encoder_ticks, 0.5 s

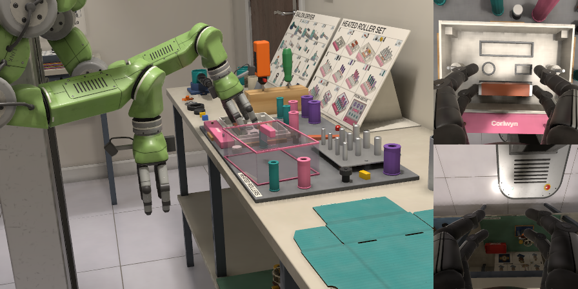R joints -22 -67 23 136 37 -114 -30, 139 -174 776, 0 0 -100, 0 100 0, 59, tips 18 -38 147, 18 37 147, -18 38 147, -18 -37 147. L joints -3 -44 56 97 145 106 -120, 431 183 821, 38 0 -93, 1 -100 0, 83, tips 18 50 147, 18 -49 147, -18 -51 147, -18 51 147. Torso joints 675. Base. Camera 51 -1343 1245, 18 94 -29, 98 -21 -6
1796,1291,2312,3601,2475,752,1702,59,18,-38,147,18,37,147,-18,38,147,-18,-37,147,2009,1552,2690,3154,3695,3257,680,83,18,50,147,18,-49,147,-18,-51,147,-18,51,147,675,0,0,2048

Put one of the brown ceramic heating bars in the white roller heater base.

1796,1291,2312,3601,2475,752,1703,60,18,-38,147,18,38,147,-18,38,147,-18,-38,147,2013,1550,2686,3156,3699,3252,680,84,18,50,146,18,-50,147,-18,-43,147,-18,43,147,675,0,0,2048
